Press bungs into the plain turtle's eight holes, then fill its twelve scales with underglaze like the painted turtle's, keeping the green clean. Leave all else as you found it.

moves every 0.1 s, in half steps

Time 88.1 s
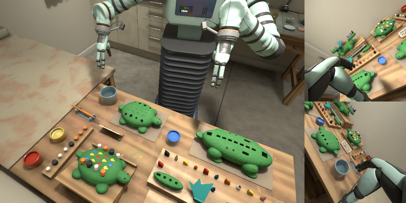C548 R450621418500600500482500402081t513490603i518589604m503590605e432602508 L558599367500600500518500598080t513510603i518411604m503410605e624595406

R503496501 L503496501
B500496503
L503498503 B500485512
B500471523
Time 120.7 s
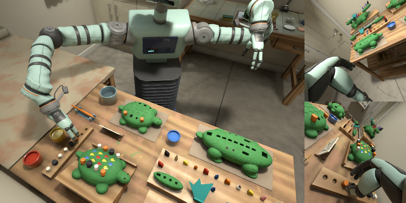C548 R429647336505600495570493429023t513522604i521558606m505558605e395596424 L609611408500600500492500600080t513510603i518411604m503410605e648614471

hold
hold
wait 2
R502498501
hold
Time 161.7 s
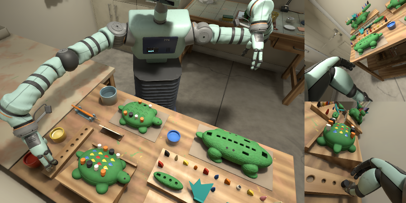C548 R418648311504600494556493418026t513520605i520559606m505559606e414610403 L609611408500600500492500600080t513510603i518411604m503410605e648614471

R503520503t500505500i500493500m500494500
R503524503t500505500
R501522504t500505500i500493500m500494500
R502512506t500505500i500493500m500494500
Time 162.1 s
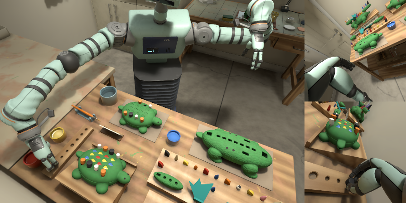C548 R418653311504600494556493418014t513525605i520551606m505552606e414612403 L609611408500600500492500600080t513510603i518411604m503410605e648614471

R502502506t500505500i500493500m500494500
Rt500503499i500497499m500498499
R499496504t501508497i499496498m500497498
R499488504t501514495i499494497m500495497
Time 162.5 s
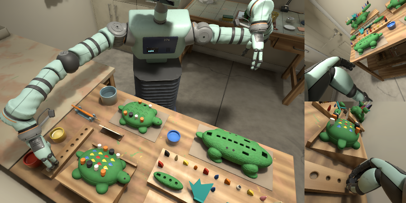C548 R418653311504600494556493418011t513526605i520549606m506550606e414613403 L609611408500600500492500600080t513510603i518411604m503410605e648614471

R501472504t501515495i498493497
R506450507t501515495i498492497m499493497
R512432513500502500500e493464510
R528430527500508500500
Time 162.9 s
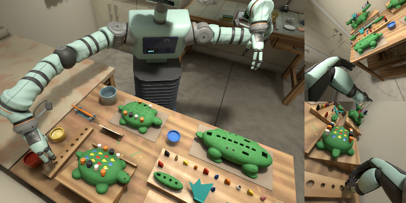C548 R420642313503600494555494417010t512527604i520549606m505550605e412607405 L609611408500600500492500600080t513510603i518411604m503410605e648614471

R547438543500514500500
R563450555500518500500
R574462563499520498500
R578474565499522498500
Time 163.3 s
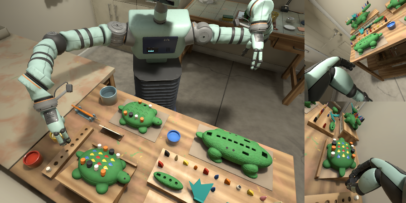C548 R435632325502600493542493410010t512527604i520549606m505550605e401598416 L609611408500600500492500600080t513510603i518411604m503410605e648614471

R581484567501522498500
R583490568501522498500
R583494568500522500500
R581496567500522500500
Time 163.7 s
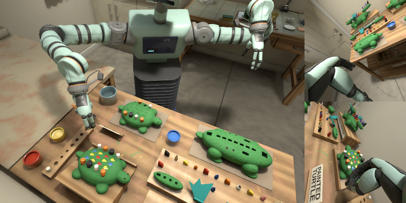C548 R453631339501600493526493404010t512527604i520549606m505550605e398593422 L609611408500600500491500600080t513510603i518411604m503410605e648614471

R581496567501522498500e516480489
R581498567501522498500e524478481
R581498567502522499500
R580498565502522499500
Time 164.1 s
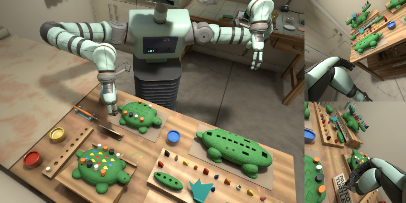C548 R471631354500600493509493401010t512527604i520549606m505550605e402588418 L609611408500600500491500600080t513510603i518411604m503410605e648614471

R581500567501524498500
R581504567501524498500
R580508565500522500500
R571512559500520500500
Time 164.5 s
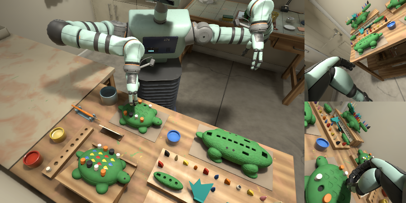C548 R489633368499600492492492401010t512527604i520549606m505550605e415582409 L609611408500600500491500600080t513510603i518411604m503410605e648614471

R557512548500518500500
R541510534501512498500
R523506523501508498500
R507502510
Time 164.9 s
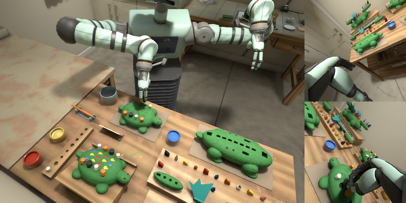C548 R497636375499600493484493402010t512527604i520549606m505550605e427578404 L609611408500600500491500600080t513510603i518411604m503410605e648614471

R501498504
hold
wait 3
R496498501
hold
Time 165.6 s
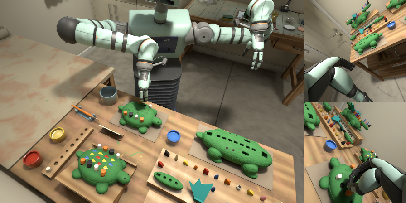C548 R497636374499600493484493402010t512527604i520549606m505550605e428578404 L609611408500600500491500600080t513510603i518411604m503410605e648614471

R496498501
hold
hold
R501506498505500503500
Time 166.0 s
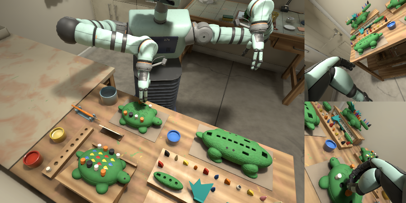C548 R497636374499600494484493402010t512527604i520549606m505550605e428578404 L609611408500600500492500600080t513510603i518411604m503410605e648614471

R503512495509500504500
R501512498
R500510500
R499510502500500500500
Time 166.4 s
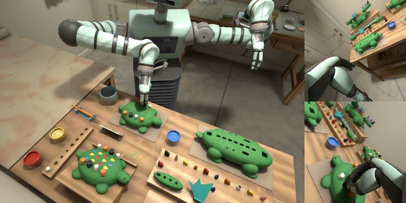C548 R498639373497600497484497401010t512527604i520549606m505550605e429579403 L609611408500600500492500600080t513510603i518411604m503410605e648614471

R499510502
R499510502
R499510502
R498510501
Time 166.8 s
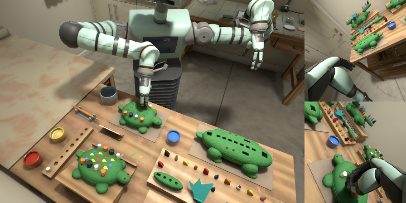C548 R498642374497600497484497401010t512527604i520549606m505550605e430581402 L609611409500600500491500600080t513510603i518411604m503410605e648614471

R496510501
R497508503
hold
hold
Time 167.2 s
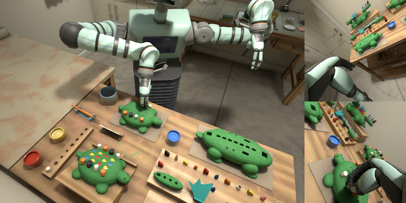C548 R498642374497600497484497401009t512527604i520549606m505550605e430581402 L609611409500600500492500600080t513510603i518411604m503410605e648614471

R496512501t503516494i498490496m500492496
R497516503t504524490i497486494m500488494
R497522503t504526489i497485494
R497528503
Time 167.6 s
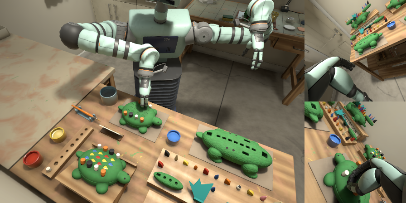C548 R498644374497600496484496401009t513528604i519549605m505550605e430582401 L609611409500600500492500600080t513510603i518411604m503410605e648614471

R499522502t503526489m499487494
hold
hold
hold
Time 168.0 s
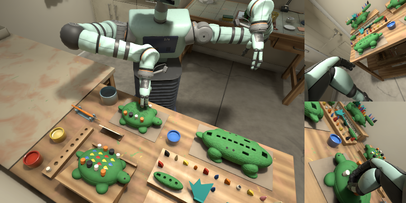C548 R498644374497600496484496401009t512528604i519548605m504550604e430583401 L609611409500600500492500600080t513510603i518411604m503410605e648614471

R496508501t503520493i499489496m500491497
R497498503t501507498i500496499m500497499
R497498503t500499500i500501500m500501500
R497498503i499501500m500501500
